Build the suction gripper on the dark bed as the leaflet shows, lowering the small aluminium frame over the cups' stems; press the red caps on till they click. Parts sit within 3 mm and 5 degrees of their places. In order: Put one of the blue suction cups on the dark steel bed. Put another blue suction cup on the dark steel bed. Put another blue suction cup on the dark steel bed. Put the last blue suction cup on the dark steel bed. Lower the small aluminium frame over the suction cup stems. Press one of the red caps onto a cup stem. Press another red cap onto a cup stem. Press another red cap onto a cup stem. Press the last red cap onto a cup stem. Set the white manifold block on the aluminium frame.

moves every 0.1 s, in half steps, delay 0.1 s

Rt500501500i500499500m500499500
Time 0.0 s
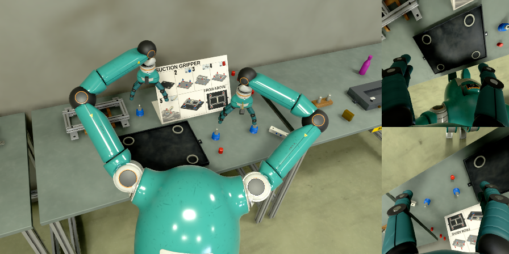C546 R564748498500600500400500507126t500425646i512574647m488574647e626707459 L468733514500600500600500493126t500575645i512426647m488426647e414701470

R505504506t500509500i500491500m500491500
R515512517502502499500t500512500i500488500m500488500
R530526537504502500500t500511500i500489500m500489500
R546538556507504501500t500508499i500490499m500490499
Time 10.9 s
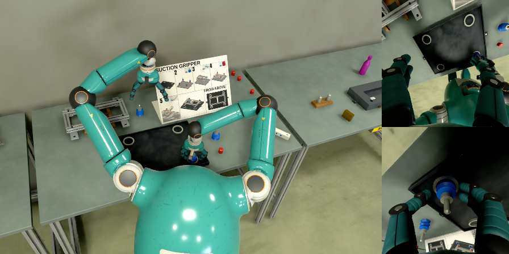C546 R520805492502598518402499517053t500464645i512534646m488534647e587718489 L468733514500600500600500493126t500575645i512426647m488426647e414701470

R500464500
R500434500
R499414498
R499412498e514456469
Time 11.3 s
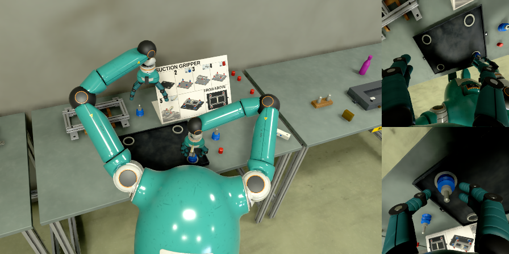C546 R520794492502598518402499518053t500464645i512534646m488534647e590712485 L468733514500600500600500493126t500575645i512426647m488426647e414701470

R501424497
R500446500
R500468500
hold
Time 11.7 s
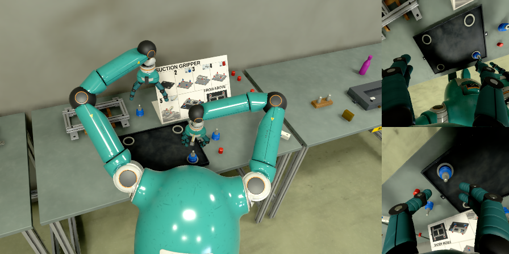C546 R520780491502598518402499517053t500464645i512534646m488534647e592706481 L468733514500600500600500493126t500575645i512426647m488426647e414701470

R500498500
hold
R500500500
B500500501
B499501509
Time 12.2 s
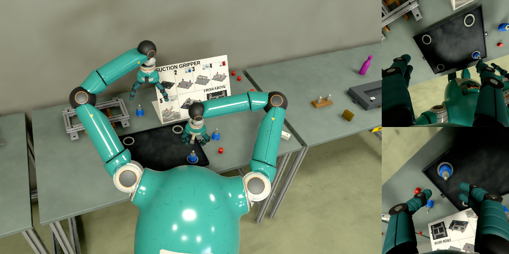C546 R520779491502598518402499517053t500464645i512534646m488534647e592706481 L468733514500600500600500494126t500575645i512426647m488426647e414701470

B496504523
B493507539
B490509552
B489510561
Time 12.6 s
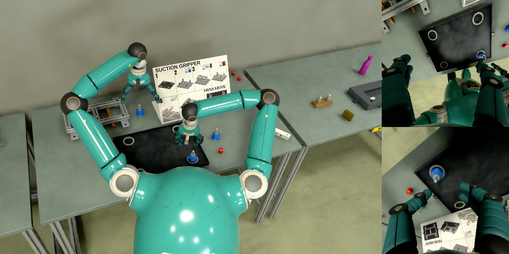C546 R507779489500598518400499507053t500464645i512534646m488534647e580706486 L453733506500600500600500505126t500575645i512426647m488426647e404701456

B488510566
B488510568
B489510564
B490509556
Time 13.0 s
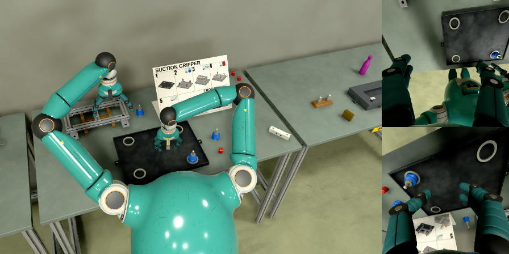C546 R485779481497598518401499486053t500464645i512534646m488534647e557706492 L428733486500600500597500525126t500575645i512426647m488426647e390701427

B492507544
B495504530
B498502513
hold
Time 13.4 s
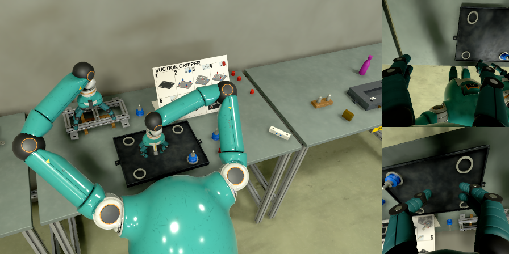C546 R474779475495598518403499477053t500464645i512534646m488534647e545706494 L417733474500600500594500534126t500575645i512426647m488426647e386701413

hold
hold
hold
R512500508
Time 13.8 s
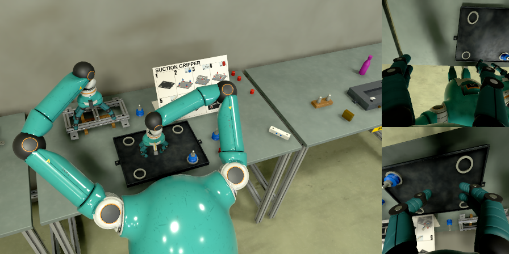C546 R475779475495598518403499477053t500464645i512534646m488534647e545706494 L418733475500600500594500534126t500575645i512426647m488426647e386701413

R527502521
R551502538500498500500
R571502553500496500500
R584502563500494500500e607522503
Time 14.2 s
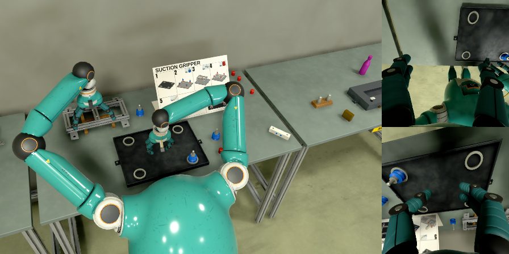C546 R485779483494598518403499475053t500464645i512534646m488534647e559709496 L418733475500600500594500534126t500575645i512426647m488426647e386701413

R588504567e609524493
R590502566499496498500e609528487
R590502566499496498500e603532481
R591504568499496498500e599530472
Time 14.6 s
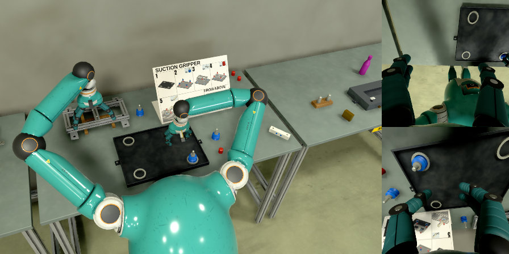C546 R505780498494598517404499472053t500464645i512534646m488534647e583715493 L418733475500600500594500534126t500575645i512426647m488426647e386701413

R591504568501496497500
R591502568502496499500
R591504568500496500500
R591506568500496500500
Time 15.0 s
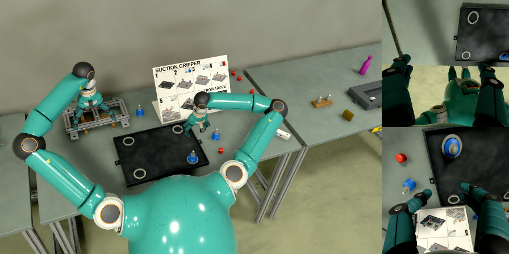C546 R526781513493598516405499469053t500464645i512534646m488534647e602723485 L418733475500600500594500534126t500575645i512426647m488426647e386701413

R589510569501496497500
R587518565501496497500
R581528562502496499500
R564538548502496499500
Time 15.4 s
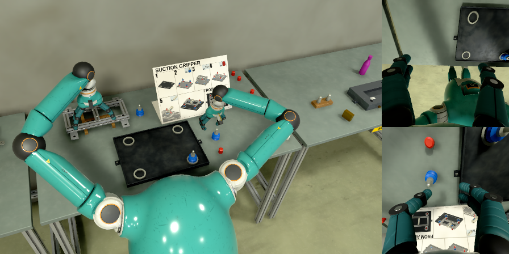C546 R545785528494598516406499466053t500464645i512534646m488534647e612729478 L418733475500600500594500534126t500575645i512426647m488426647e386701413

R544542533
R522536519
R508526507
R503512501
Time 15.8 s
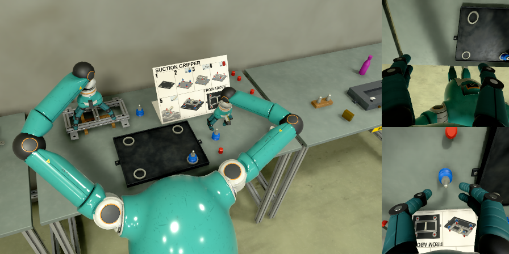C546 R552792532494598516406500465053t500464645i512534646m488534647e614731477 L418733475500600500594500534126t500575645i512426647m488426647e386701413

R500504500
hold
hold
hold
R500508500
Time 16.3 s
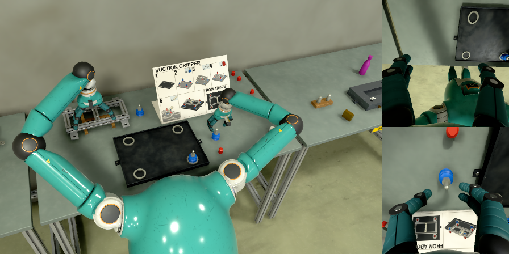C546 R552793532494598516406500465053t500464645i512534646m488534647e614731477 L418733475500600500594500534126t500575645i512426647m488426647e386701413

R498520501
R498536501
R499544503t500504500i500496500m500496500e497498503
R501546502t500505500i500495500m500495500e494502507
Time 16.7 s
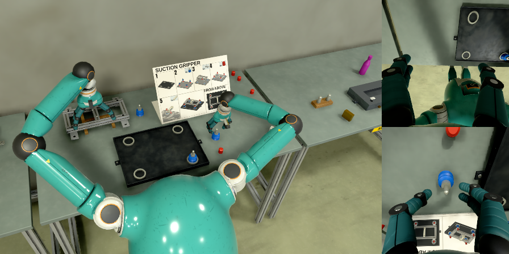C546 R551800533494598516406500465052t500465645i512534646m488534647e614731478 L418733475500600500594500534126t500575645i512426647m488426647e386701413

R500542500t500505500e496506506
R499534498t500505500i500495500m500495500
R498518501t500505500i500495500m500495500
R500508500t500505500i500495500m500495500
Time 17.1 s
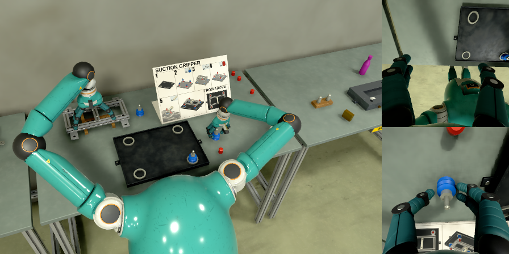C546 R551807533494598516406500465040t500471646i512528647m488528647e613732479 L418733475500600500594500534126t500575645i512426647m488426647e386701413

Rt500505500i500495500m500495500
Rt500505500i500495500m500495500
Rt500501500i500499500m500495500
Rt500501500m500499500
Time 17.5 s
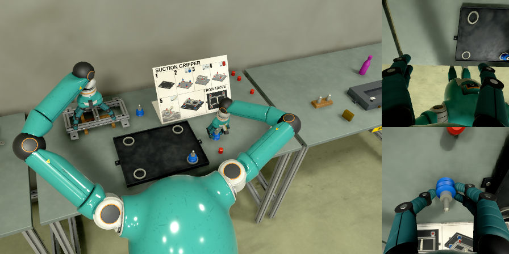C546 R551807532494598517406500465033t500474646i512525647m488524647e613732479 L418733475500600500594500534126t500575645i512426647m488426647e386701413

Rt500505498i500496499m500497499
Rt500510497i500493498m500495498
Rt500512497i500492498m500493498
Ri500492498
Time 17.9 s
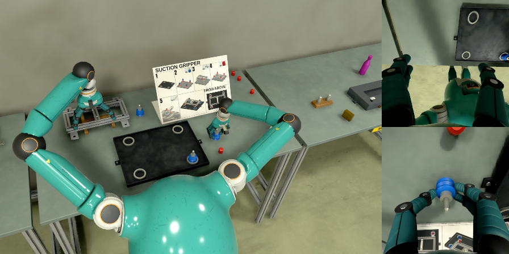C546 R551807532494598516406500465031t500476645i512524647m488523646e613732479 L418733475500600500594500534126t500575645i512426647m488426647e386701413

Rt500510497i500491498m500493498
R500498500 L500500500500498500500t500496500i500504500m500504500
R500486500 L497504497500492500500t500488500i500512500m500512500
R497466499 L490506493500482500500t500488500i500512500m500512500
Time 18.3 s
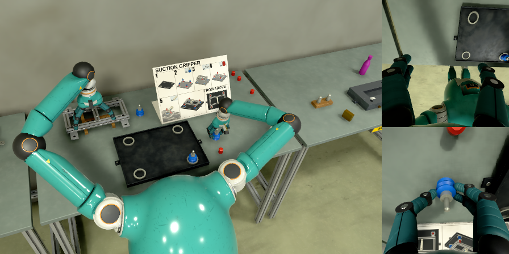C546 R551806532494598516406500465031t500476645i512524647m488523647e613732479 L418733475500600500593500536123t500571646i512431647m488431647e386701413

R487436491 L483512486499466498500t500490500i500511500m500511500
R474414481498498501500 L476518480497450499500t500493500i500511500m500511500e477518484
R454414466 L470520479497442499500t500494500i500511500m500511500
R434424453 L470522479498440496500t500494500i500511500m500511500
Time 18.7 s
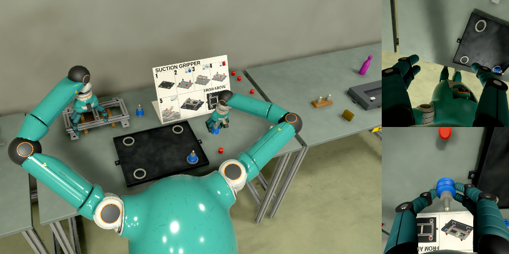C546 R545790528493598516407499464031t500476645i512524647m488523647e612729478 L413737471501600499575500566097t500559646i512445647m488445647e382704409

R419446443 L470522479498438496500t500494500i500511500m500511500e477524473
R409466436 L469522477497438499500t500493500i500511500m500511500e477524475
R405484434 L469522477497438499500t500492500i500511500m500511500
R405494432500500500500 L470520479498438496500t500491500i500511500m500511500
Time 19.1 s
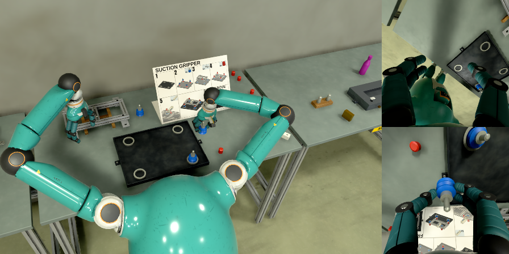C546 R526781515494598516407500464031t500476645i512524647m488523647e602723486 L406742466503600499536500593076t500551646i512458647m488458647e377709403

R405500432e422468541 L469522477498438496500t500491500i500505500m500505500e479528470
R403498433e413464536 L469522477499438498500t500491500i500504500m500504500
R403498433e402466532 L469522477501438497500t500492500
R403500433e394470529 L471520476501438497500t500501500e481530465
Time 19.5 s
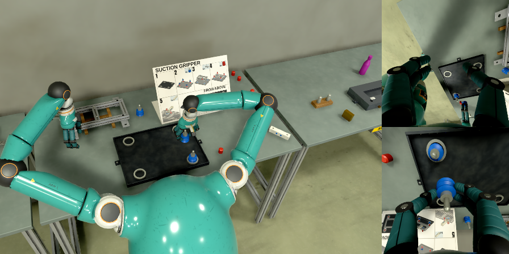C546 R504781500494598516407500464031t500476645i512524647m488523647e582716494 L399747461506600501489500599060t500541646i512464647m488464647e372715395

R403500433e388472521 L471522476501438497500t500492499i500509499m500509499
R404500434e386474511 L470522479501438497500t500497500i500501500m500501500
R405502432500500500500e383480504 L469522477501436497500t500491499i500506499m500506499
R405504432e380482494 L471522476501438497500t500499500i500497500m500497500
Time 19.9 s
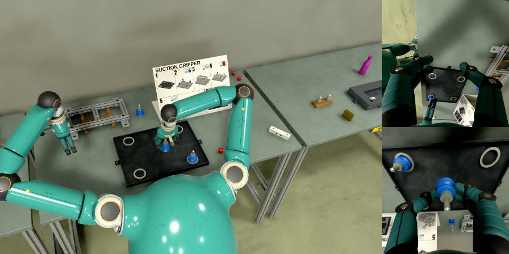C546 R483781485494598516407500464031t500476645i512524647m488523647e557710497 L393752456507600505444500583051t500536646i512468647m488468647e369721387

R405512434e383490486 L471522476501438497500
R410520438e390498481 L472520478502438499500
R426532450e408508483 L469522477502438499500
R448538464e432512487 L471520476504438498500
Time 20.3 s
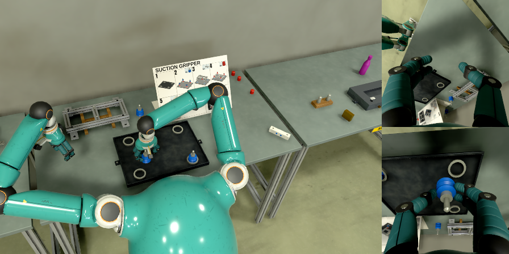C546 R463786471494598516407501464031t500476645i512524647m488523647e532709493 L386756451505599509412500548052t500535646i512466646m488466646e368727378

R473536479 L472522478504438498500
R490526492 L472522478502438499500
R497514499 L472522478502438499500
L473520479502440499500
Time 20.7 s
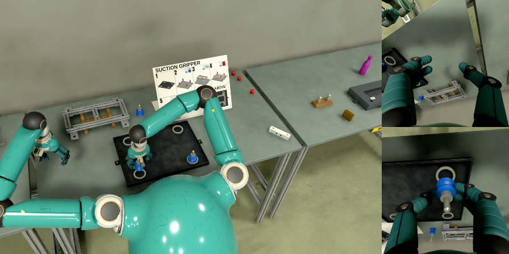C546 R459792468494598516407500464031t500476645i512524647m488523647e526712493 L380761446500599513400500502052t500535646i512466646m488466646e368732371

L476518480503448501500
L480514485503458501500
L487510491500470500500
L493506494500482500500
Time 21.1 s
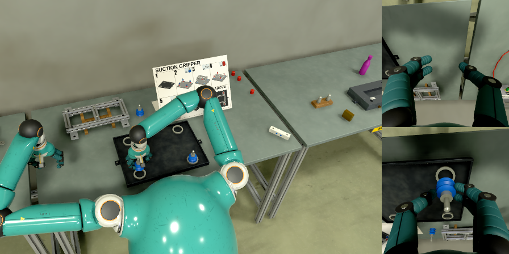C546 R459792468494598516407500464031t500476645i512524647m488523647e526712493 L375765443496599513405500469052t500535646i512466646m488466646e368735366

L497502497
hold
L500500500500500500500
L500500500
R500502500
R500516500498500501500
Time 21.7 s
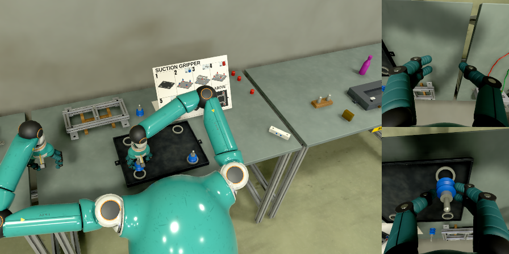C546 R460792468494598516407500464031t500476645i512524647m488523647e526712493 L375765442495599513406500466052t500535646i512466646m488466646e368735366

R501532502
R501540502498500501500
R500538500
R500532500
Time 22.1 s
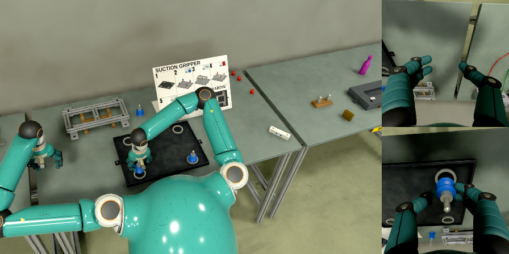C546 R460798468493599515407499464031t500476645i512524647m488523647e525716495 L375765442495599513406500466052t500535646i512466646m488466646e368735366

R500526500
R500520500
R500516500
R500510500
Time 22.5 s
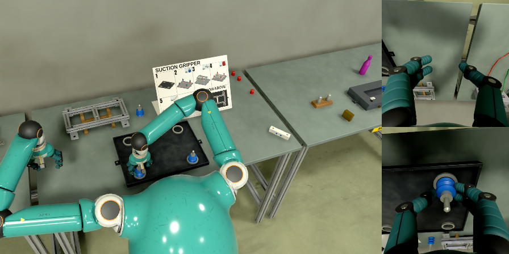C546 R460804469493599515407499464031t500476645i512524647m488523647e524719496 L375765442495599513406500466052t500535646i512466646m488466646e368735366

R500504500
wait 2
Rt500505499i500496499m500496499
Rt500500501i500499500m500500501
Rt500498500i500502500m500502500
Rt500497500i500503500m500503500
Rt500497499i500504500m500504499
Rt500492500i500508500m500508500
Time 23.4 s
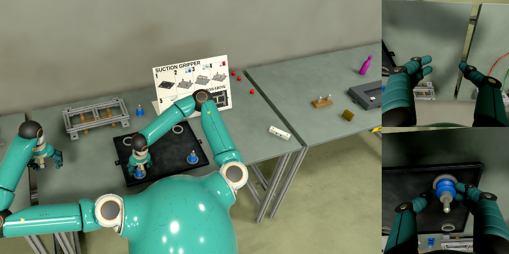C546 R460805468493599515407499464036t500473646i512527647m488525647e524719496 L375765442495599513406500466052t500535646i512466646m488466646e368735366

Rt500492500i500508500m500508500
R500498500t500493500i500506500
Rm500504500
hold
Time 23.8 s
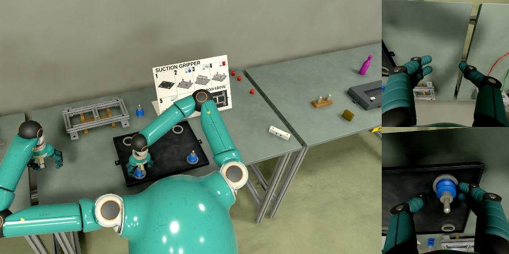C546 R460805468493599515407499464051t500465646i512534647m488533647e524719496 L375765442495599513406500466052t500535646i512466646m488466646e368735366

hold
hold
R500486500e505486496
R502466499e513476494
R505438502e525466493
